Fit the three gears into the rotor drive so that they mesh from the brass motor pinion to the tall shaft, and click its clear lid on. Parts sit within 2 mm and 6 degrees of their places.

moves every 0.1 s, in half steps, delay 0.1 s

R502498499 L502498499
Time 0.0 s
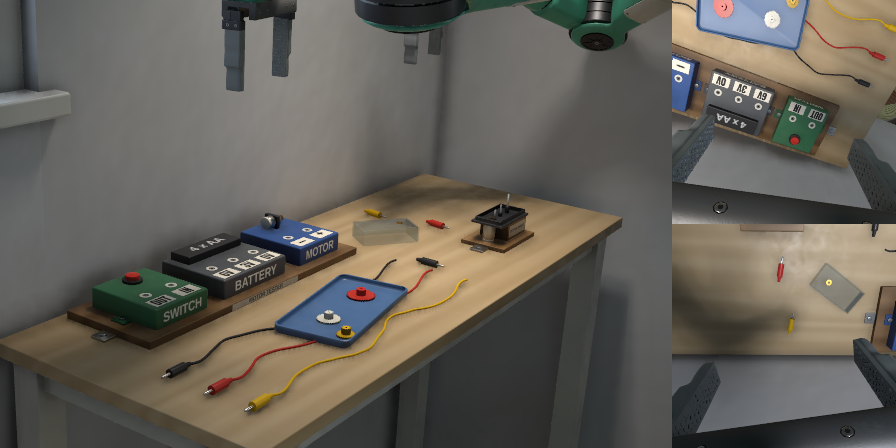C518 R539572689500600500460500408110e620554718 L478564575500600500460500408110e519520492

B500503505
B500512517
B499523533
B499534547
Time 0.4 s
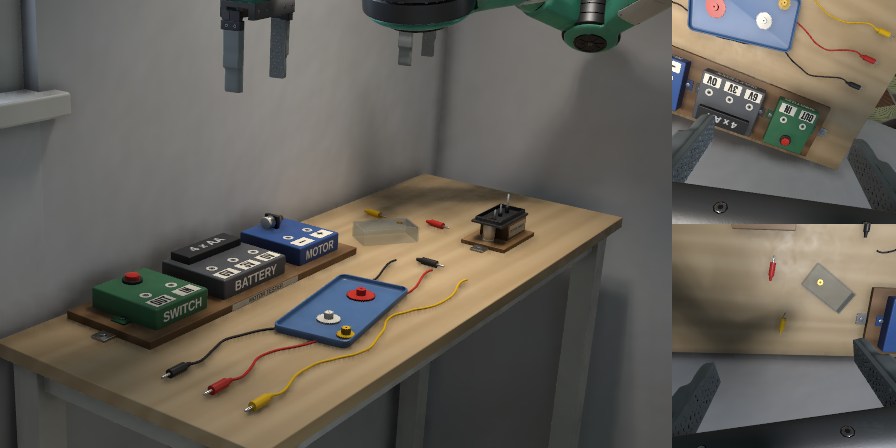C518 R532572680500600499465499406110e611554712 L477563563500600499465499406110e521520481

B498542559
B497546566
R504498500 B497548568
L508494505 B497545564
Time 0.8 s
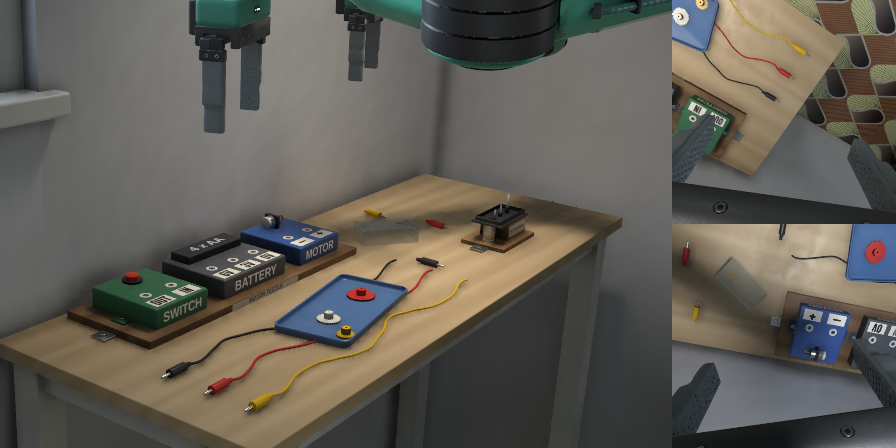C518 R509572635500600500483500401110e580554683 L476564510500600500484500401110e536520439

B498541559
B498532548
B499523534
B500511517
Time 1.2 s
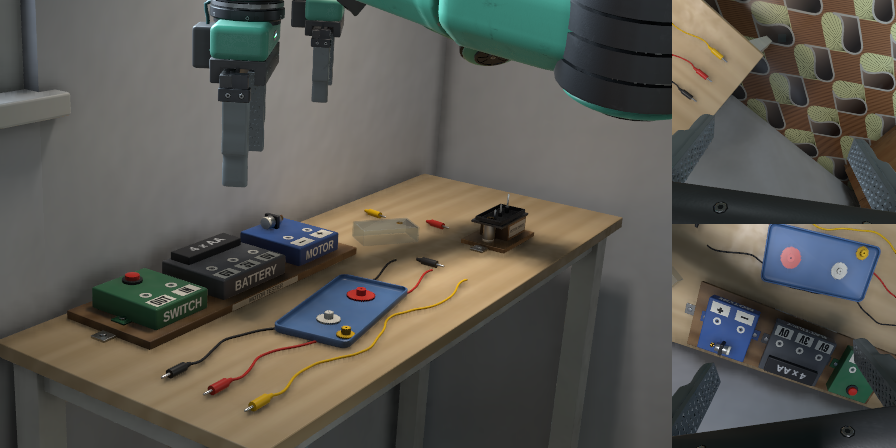C518 R497572599500600500498500400110e561554658 L484564470500600500498500400110e553520410

hold
hold
hold
hold
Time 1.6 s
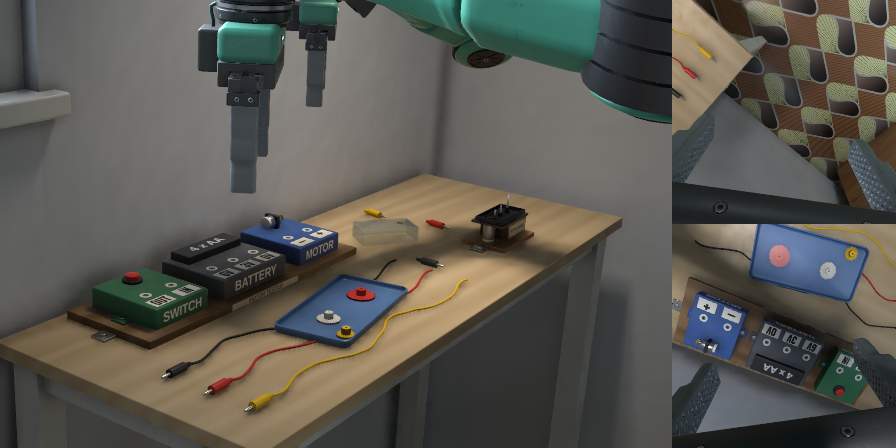C518 R497572599500600500498500400110e560554657 L484564471500600499499499400110e554520409

hold
hold
hold
hold
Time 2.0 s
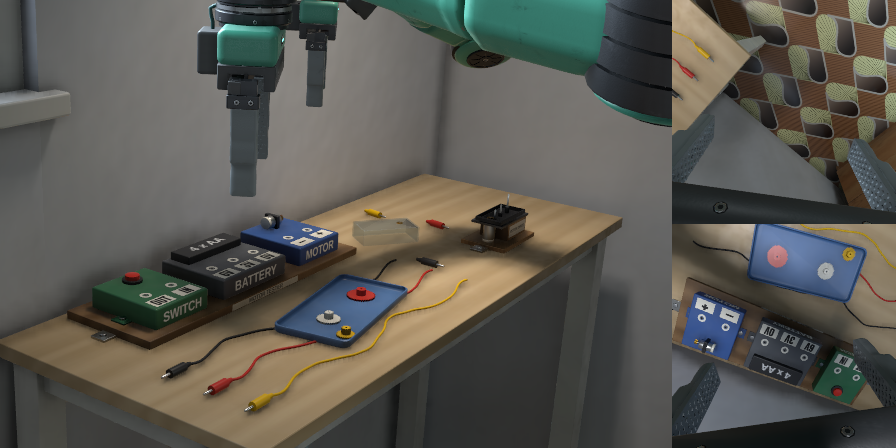C518 R497572598500600500499500400110e560554656 L484564469500600500499500400110e554520408

R506518487500504500491e498492504
R511540469500508500475e496484509
R516560454500512500500e494482509
R520574445500514500484e491488501
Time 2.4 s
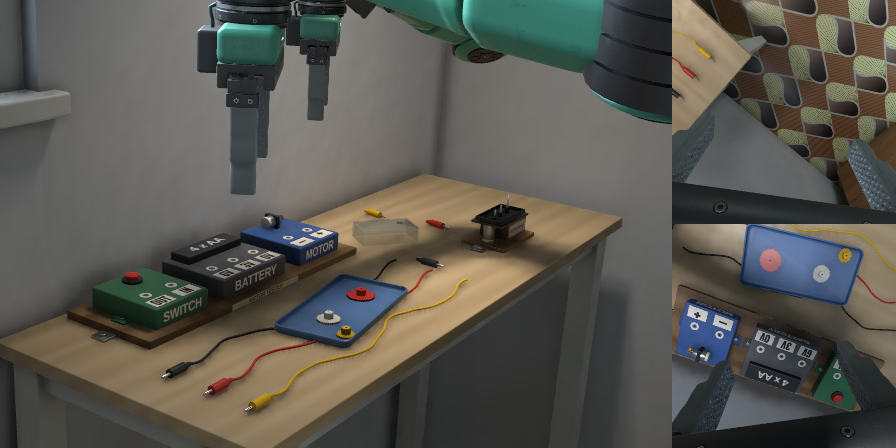C518 R498580592500600500493500400085e559551658 L484564470500600500499500400110e554520409

R522584441500516500500e494512483
R521584440498516501483e500536467
R521586440498516501500
R521584440498516501480
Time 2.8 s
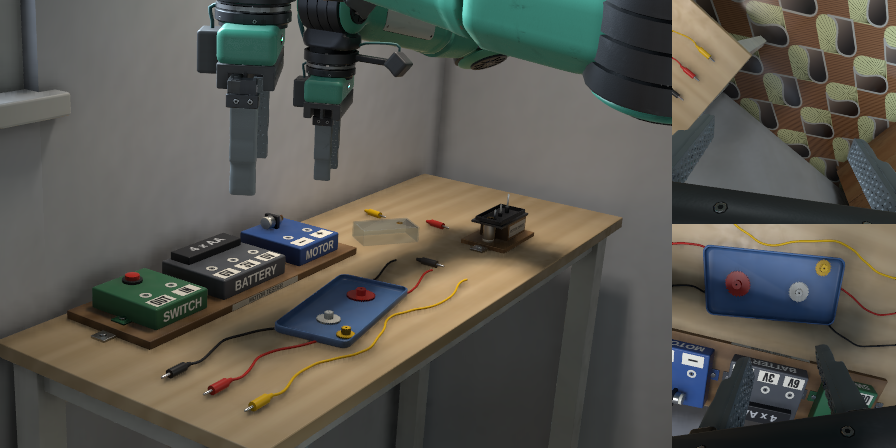C518 R502599579500600500481500402051e559557652 L484564470500600500499500400110e554520409

R521584442500518500500
R518584446500518500497
R516578457501518502500
R513568468499516503500
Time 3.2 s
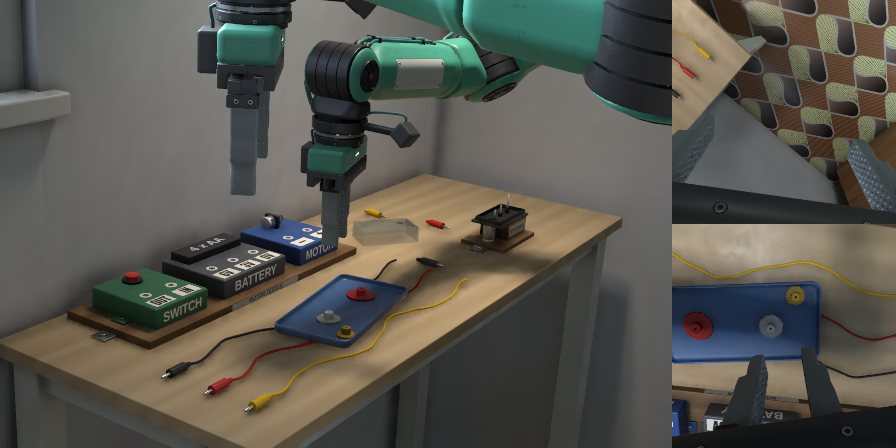C518 R506617567501600500468501405028e561567643 L484564470500600500499500400110e554520409

R509554480498512501500
R505538490500510500500
R505520497
R503506501
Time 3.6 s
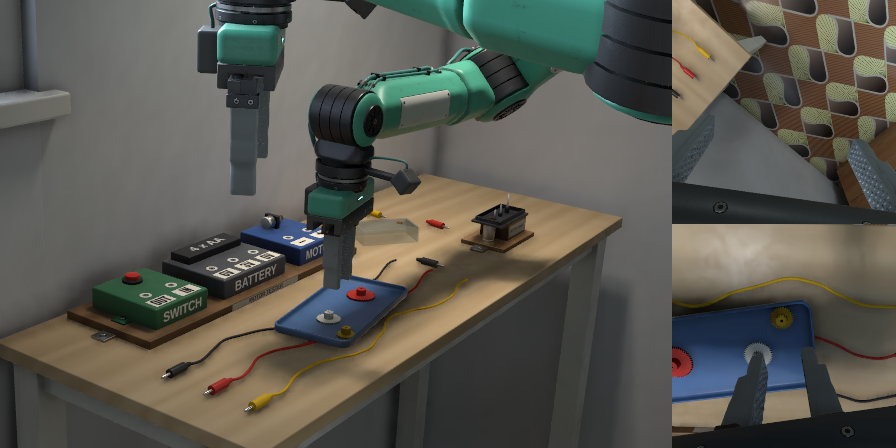C518 R507626564501600500461501408028e563571639 L484564470500600500499500400110e554520409

hold
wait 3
R503496501
hold
R501496502
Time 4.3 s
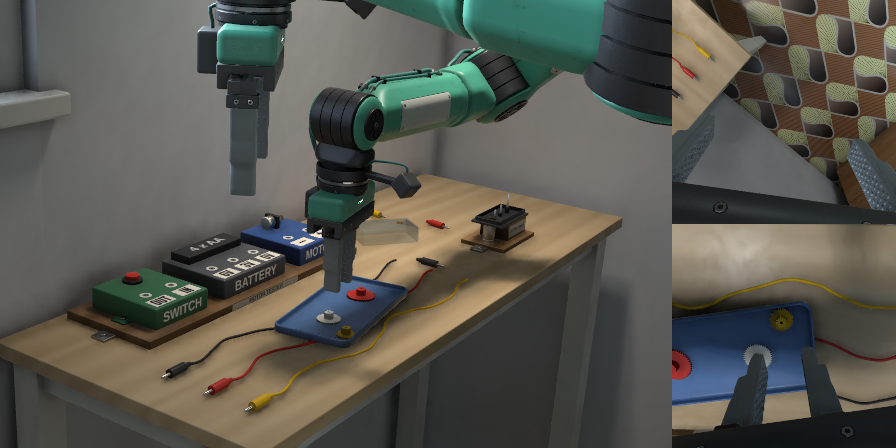C518 R507626564500600500461500408028e563571639 L484564470500600500499500400110e554520409

hold
hold
R503498501
R504506500
R509522499e502502499
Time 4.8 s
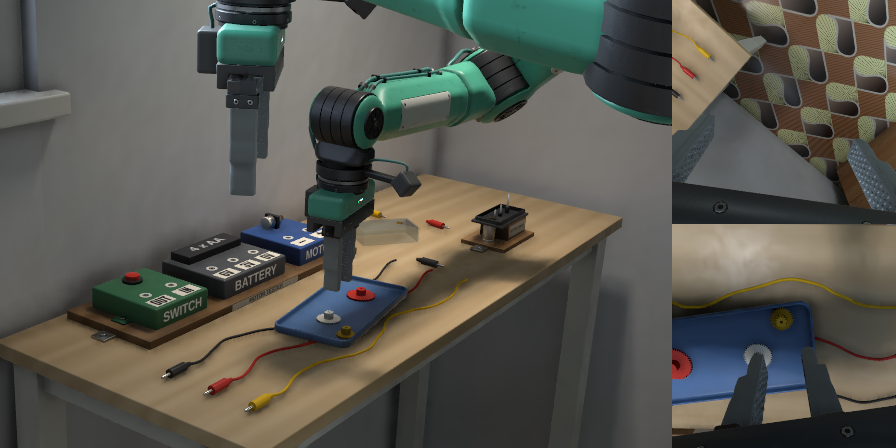C518 R507626564500600500461500408028e563571639 L484564470500600500499500400110e554520409

R512536497
R515544498
R517542497
R512532497
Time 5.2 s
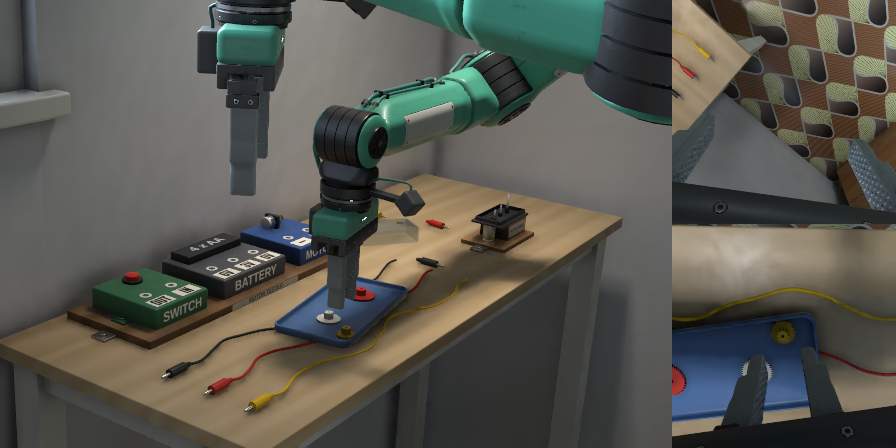C518 R509634563501600500461500408028e565574638 L484564470500600500499500400110e554520409

R506518499
hold
R503500501
hold
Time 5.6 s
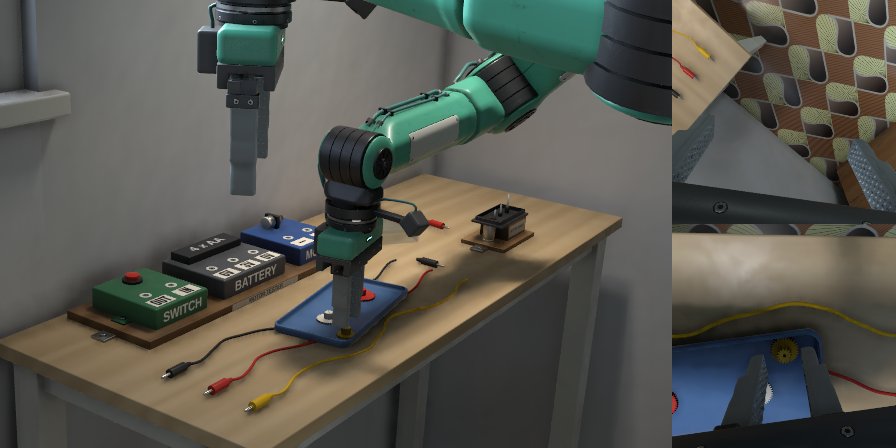C518 R510638563500600500461500408028e566575638 L484564470500600500499500400110e554520409

hold
R499514503498500501494
R498528504498500501492
R498528504500500500500
R499520503
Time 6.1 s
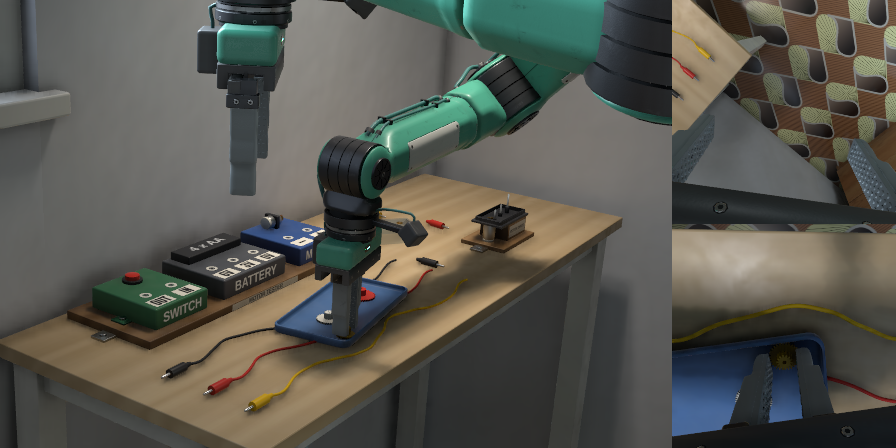C518 R510642563500600500461500408020e567576637 L484564470500600500499500400110e554520409

R502516503
R502516503500500500480
hold
hold
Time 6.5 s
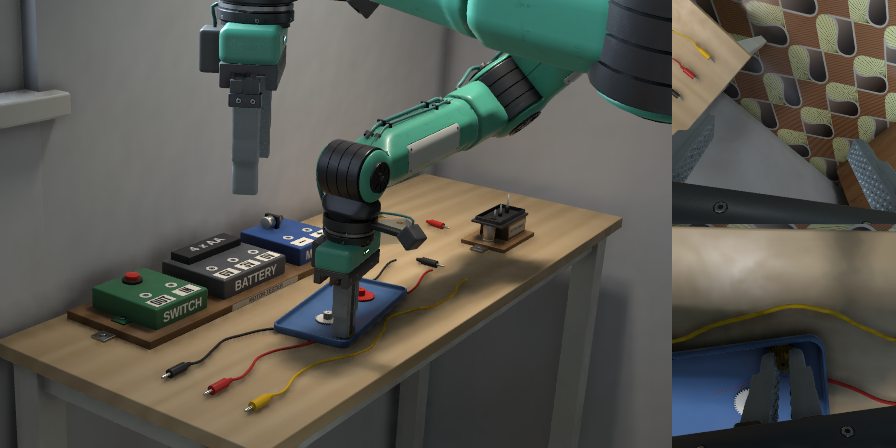C518 R510642563500600500461500408009e567576636 L485564470500600500499500400110e554520409

hold
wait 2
R502518503500500500519
hold
hold
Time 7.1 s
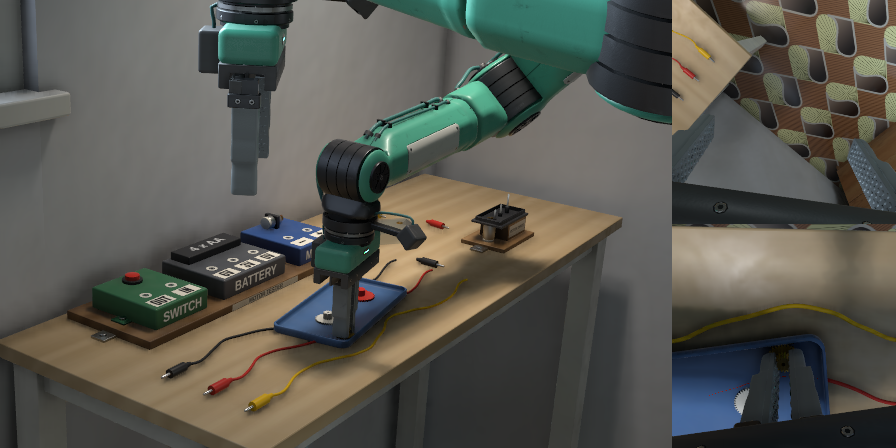C518 R509642563500600499461499408026e567576636 L485564470500600500499500400110e554520409

R504518507
R504510507
R504494507
R503482505
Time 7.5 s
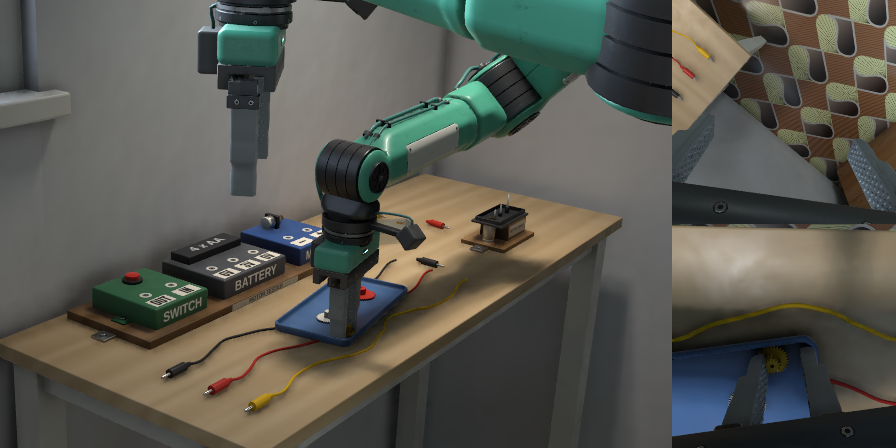C518 R510642563500600500461500408028e567576637 L484564470500600500499500400110e554520409

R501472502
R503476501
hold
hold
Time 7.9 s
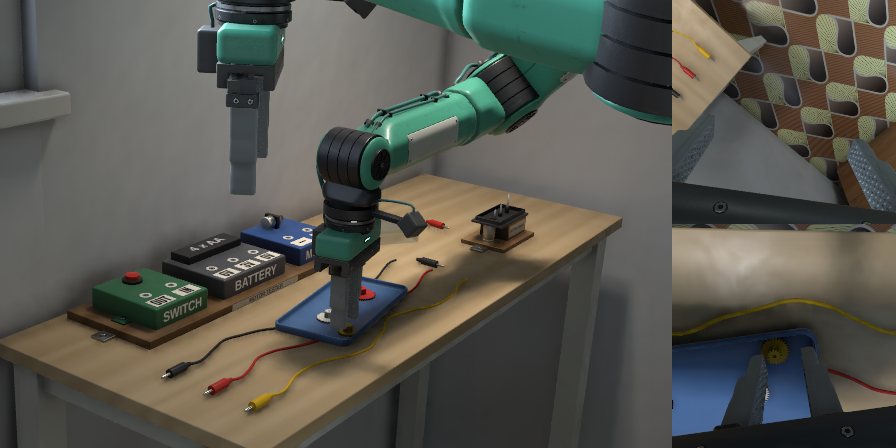C518 R510638563500600500461500408028e567575638 L484564470500600500499500400110e554520409

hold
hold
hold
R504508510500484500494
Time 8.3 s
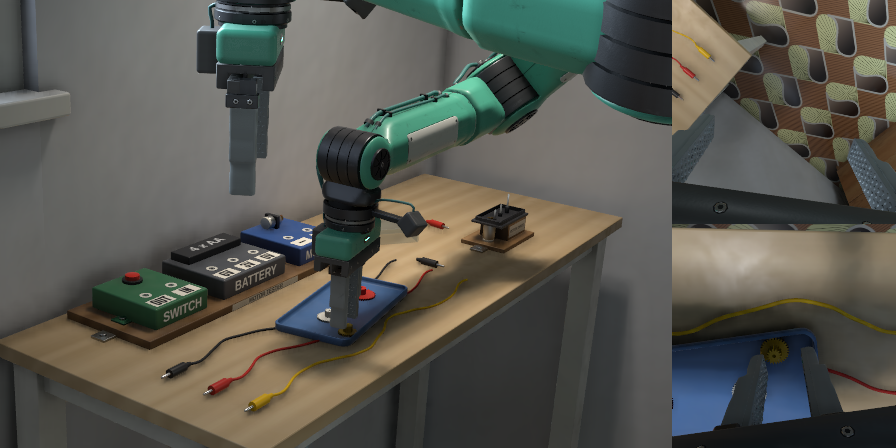C518 R510638563500600500461500408028e567575638 L484564470500600500499500400110e554520409

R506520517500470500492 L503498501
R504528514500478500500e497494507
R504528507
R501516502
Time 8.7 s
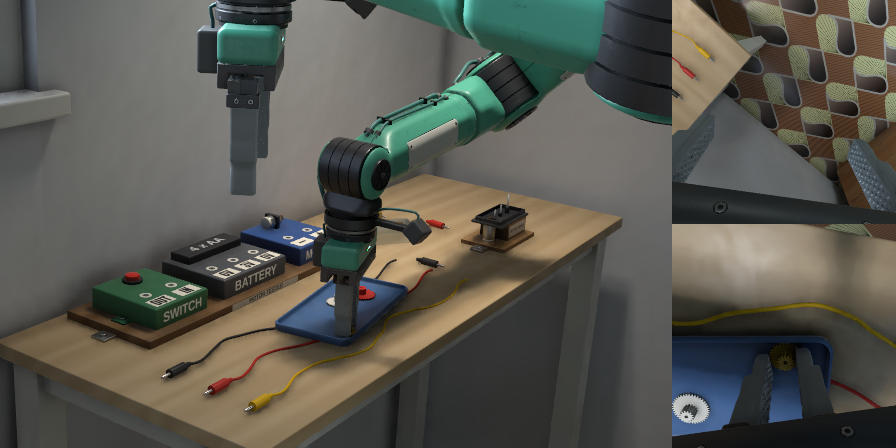C518 R510643565500600499475499403020e566574639 L484564470500600500499500400110e554520409

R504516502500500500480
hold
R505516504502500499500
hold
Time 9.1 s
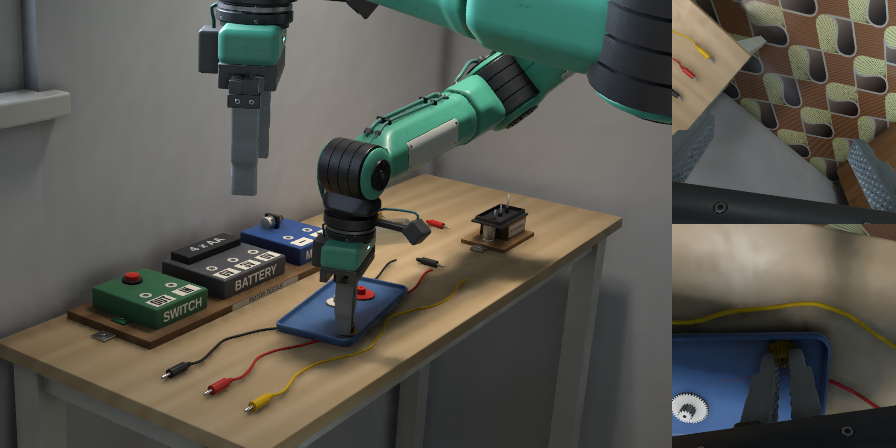C518 R510642565500600499475499403009e566574639 L484564469500600500499500400110e554520409

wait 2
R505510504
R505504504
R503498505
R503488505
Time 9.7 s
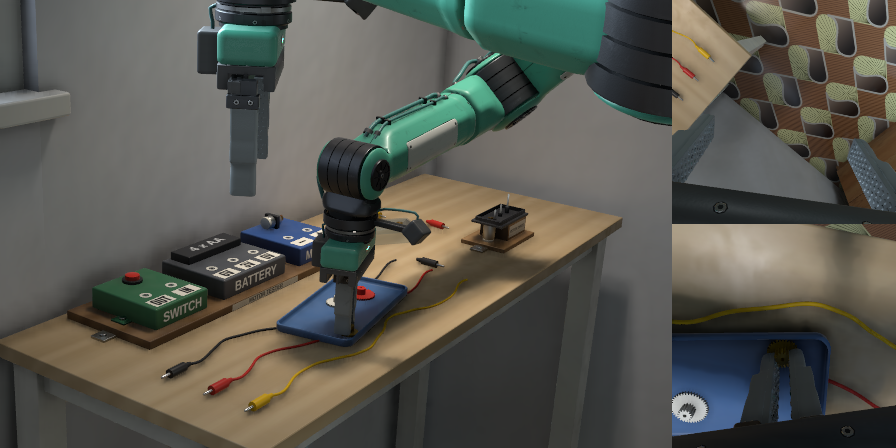C518 R510642565500600500475500403009e566574639 L484564470500600500499500400110e554520409

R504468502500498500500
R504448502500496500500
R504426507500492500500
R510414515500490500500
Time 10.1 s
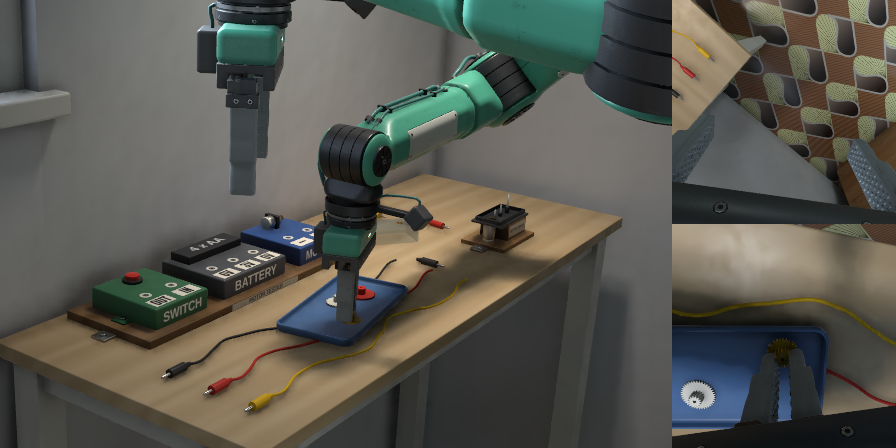C518 R510635566500600500478500403009e565571642 L484564470500600500499500400110e554520409

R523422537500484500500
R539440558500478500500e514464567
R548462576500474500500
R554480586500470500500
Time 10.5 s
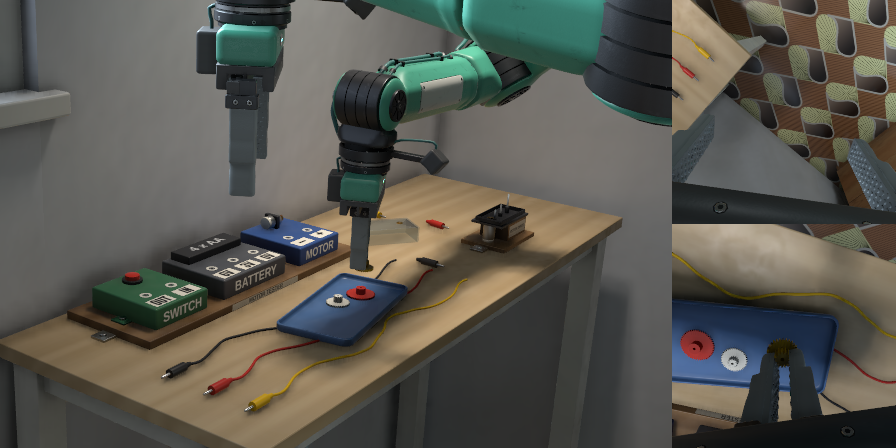C518 R516619575499600500491500400009e569564656 L484564470500600500499500400110e554520408

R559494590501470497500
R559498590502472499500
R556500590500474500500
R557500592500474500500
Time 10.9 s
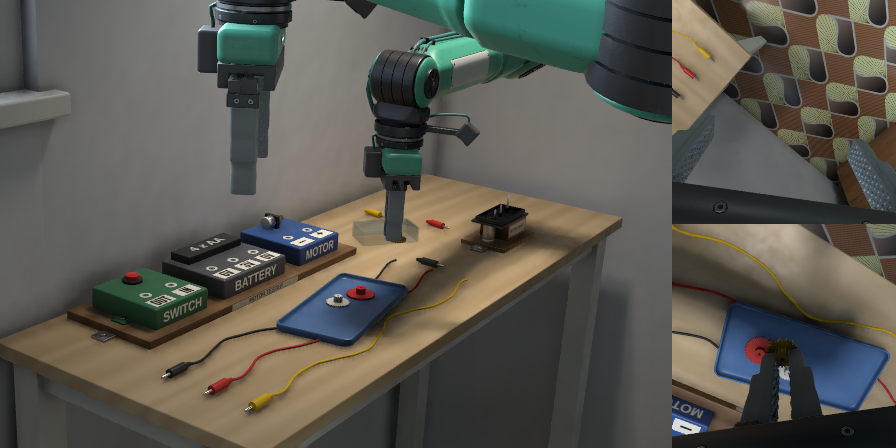C518 R528618595499600500513500401009e582556675 L484564470500600500499500400110e554520409

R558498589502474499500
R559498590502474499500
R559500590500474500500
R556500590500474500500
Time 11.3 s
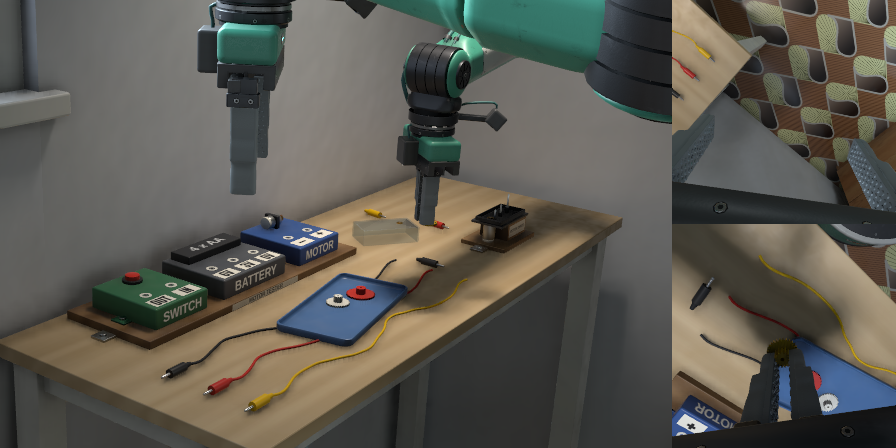C518 R541618614500600500532500405009e598543689 L484564470500600500499500400110e554520409

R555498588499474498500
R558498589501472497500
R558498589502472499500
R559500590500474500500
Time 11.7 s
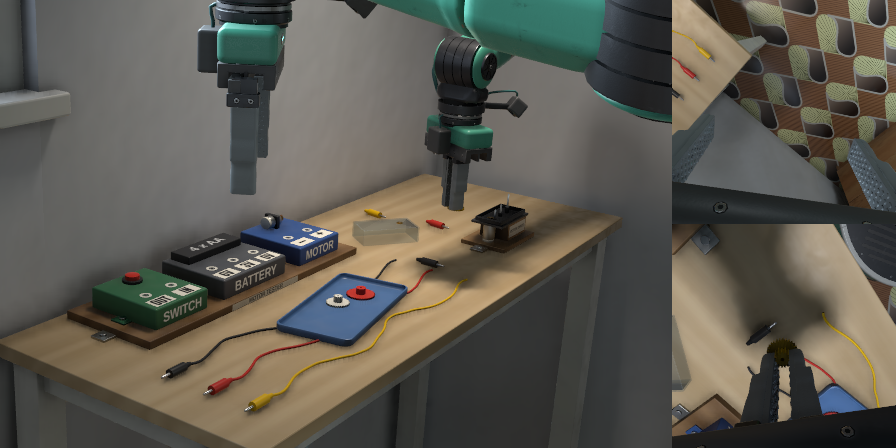C518 R553618634500600500551500414009e613526699 L484564470500600500499500400110e554520409

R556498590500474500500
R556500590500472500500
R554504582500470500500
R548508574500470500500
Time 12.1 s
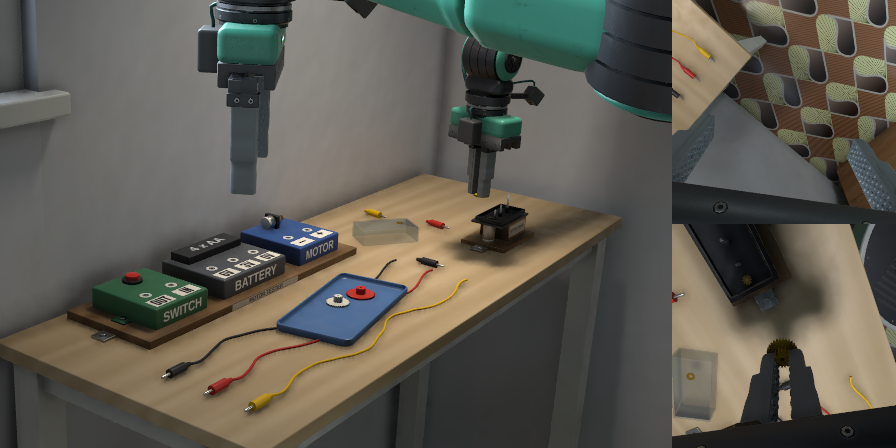C518 R565619653500600499568499426009e625508702 L484564470500600500499500400110e554520409

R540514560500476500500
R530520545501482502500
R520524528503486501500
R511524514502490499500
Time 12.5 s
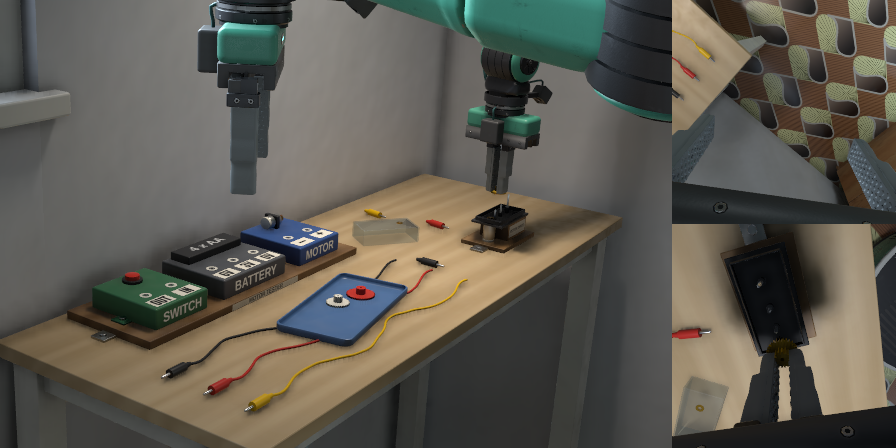C518 R573622665500600500579500439009e628502702 L484564470500600500499500400110e554520409

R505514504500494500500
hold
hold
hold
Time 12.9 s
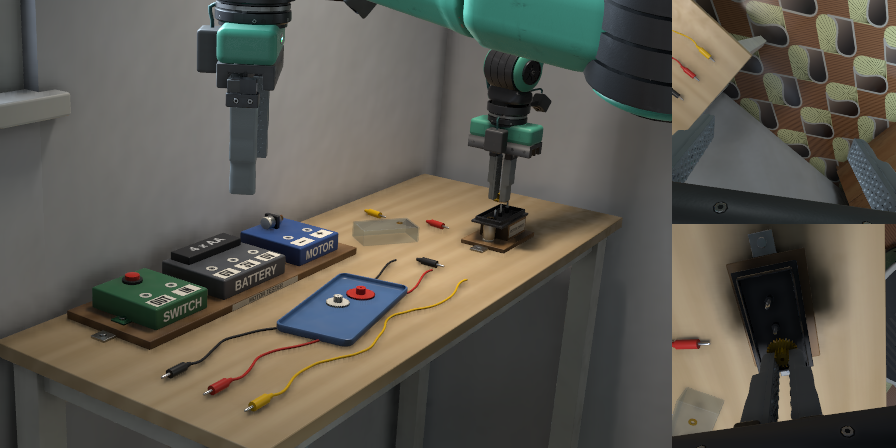C518 R574625666500600500581500442009e628503702 L484564470500600500499500400110e554520409

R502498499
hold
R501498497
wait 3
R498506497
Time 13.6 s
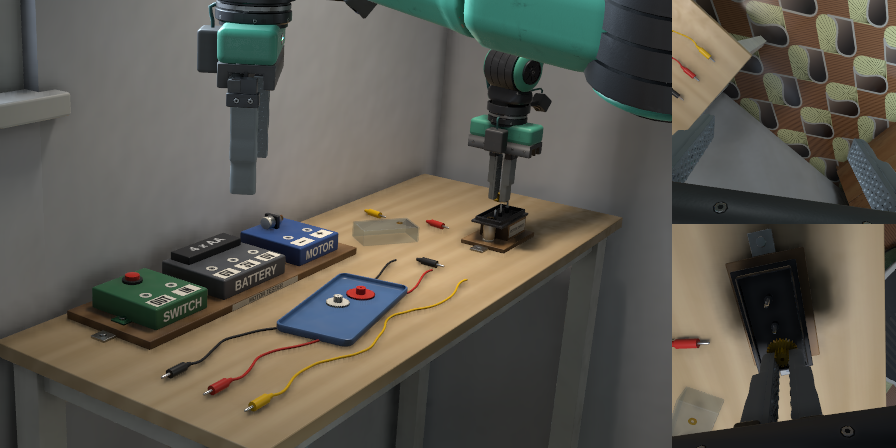C518 R573625666500600500581500442009e628503702 L484564470500600500499500400110e554520409

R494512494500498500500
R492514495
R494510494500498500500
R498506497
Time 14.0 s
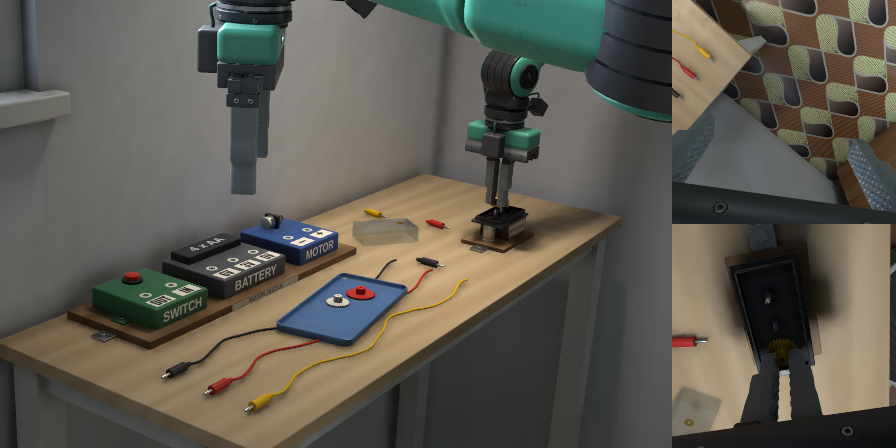C518 R572628665500600500582500443009e626506702 L484564470500600500499500400110e554520409

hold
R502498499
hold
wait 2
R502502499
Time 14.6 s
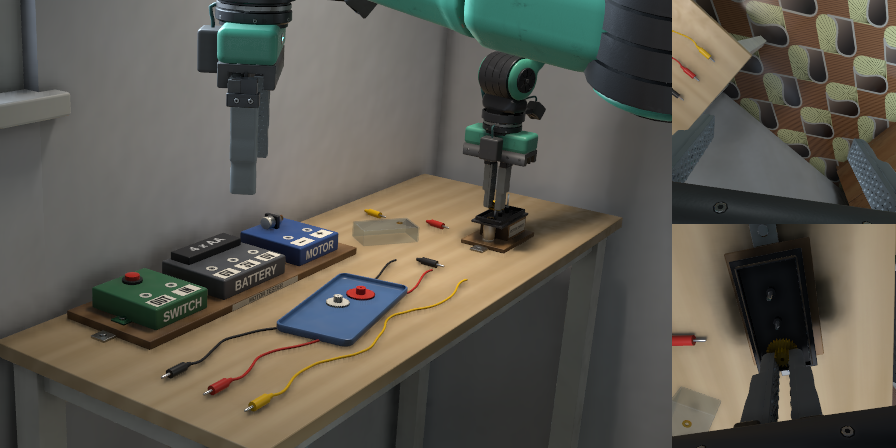C518 R572629665500600500582500443009e626507702 L484564470500600500499500400110e554520409

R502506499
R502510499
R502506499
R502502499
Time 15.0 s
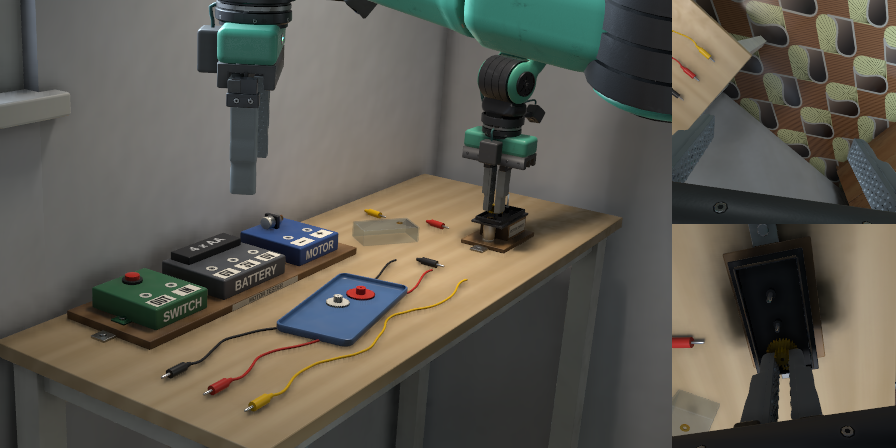C518 R572630665500600500582500443009e625508702 L484564470500600500499500400110e554520409

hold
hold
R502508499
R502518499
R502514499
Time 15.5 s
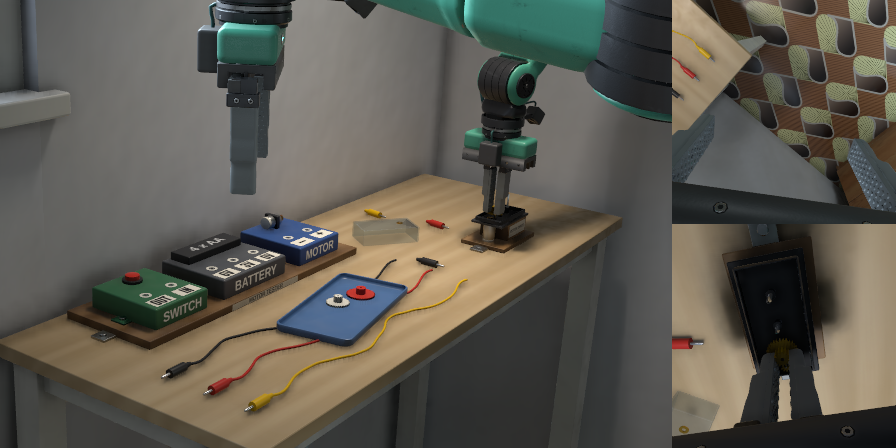C518 R572632665500600500582500443009e625510702 L484564470500600500499500400110e554520409

hold
hold
R502502499500500500511
hold
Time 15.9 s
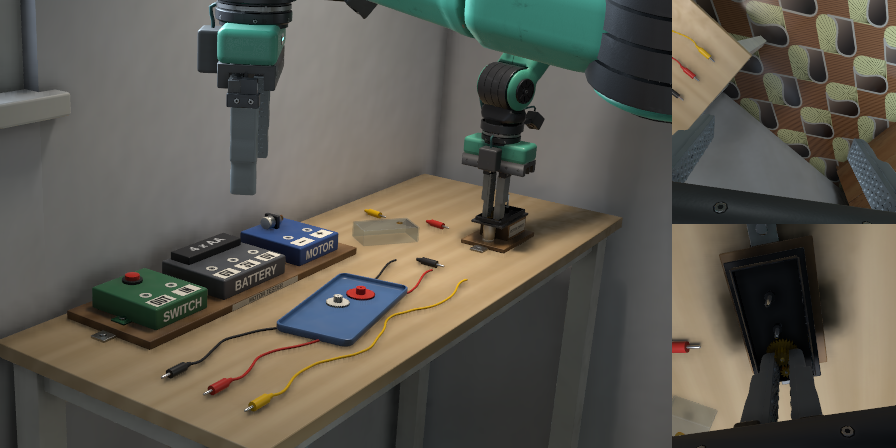C518 R572633665500600500582500443019e625510702 L484564470500600500499500400110e554520409

hold
hold
R502488499
R502464499
R496446493
